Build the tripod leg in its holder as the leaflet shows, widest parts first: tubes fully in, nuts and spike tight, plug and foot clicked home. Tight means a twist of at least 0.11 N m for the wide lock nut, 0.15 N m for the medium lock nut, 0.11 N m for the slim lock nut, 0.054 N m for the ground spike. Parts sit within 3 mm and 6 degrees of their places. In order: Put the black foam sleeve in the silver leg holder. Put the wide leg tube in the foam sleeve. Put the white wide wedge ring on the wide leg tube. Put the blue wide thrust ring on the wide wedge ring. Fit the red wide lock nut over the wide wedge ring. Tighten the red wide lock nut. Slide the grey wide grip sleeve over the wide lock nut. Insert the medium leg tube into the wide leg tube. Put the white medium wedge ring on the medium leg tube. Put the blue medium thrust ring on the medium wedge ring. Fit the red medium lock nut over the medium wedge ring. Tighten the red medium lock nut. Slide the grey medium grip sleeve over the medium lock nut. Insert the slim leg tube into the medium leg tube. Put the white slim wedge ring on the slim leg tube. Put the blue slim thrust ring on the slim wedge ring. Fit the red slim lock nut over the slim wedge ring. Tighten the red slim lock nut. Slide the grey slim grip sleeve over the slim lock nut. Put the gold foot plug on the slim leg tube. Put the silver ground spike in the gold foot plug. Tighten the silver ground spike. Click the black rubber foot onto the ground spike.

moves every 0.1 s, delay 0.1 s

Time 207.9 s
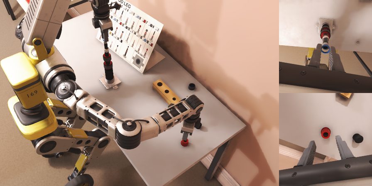C552 R552779406499600500529500596049e491712370 L460722502500600500546500411020e413679555

R502523500
R501509501
hold
hold
hold
hold
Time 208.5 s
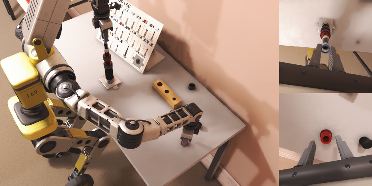C552 R553787406500600500530500595049e492714371 L460722502500600500546500411020e413679555

hold
L502502501494500512500
L503503501489500523500
L502505500490501519500
L499504499496501508500
hold
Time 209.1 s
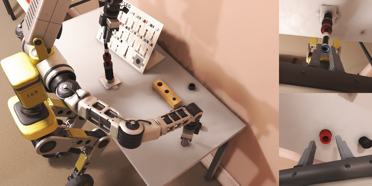C552 R553787406500600500530500595049e492714371 L460723502476596488545500411020e418685554

L499501499502500497500
L499502499507499487500
L499502500511500478500e480482506
L500501501508500483500
L501501501503500493500
